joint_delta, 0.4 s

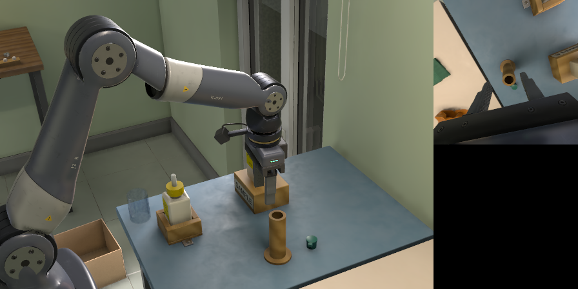R joints -1 37 75 1 68 10, 555 11 193, -1 1 -100, 17 99 1, 56. Torso joints 511. Base. Camera 65 -857 902, 35 79 -51, 90 -44 -6

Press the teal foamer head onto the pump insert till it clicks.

R516632339498525186500 B500500500
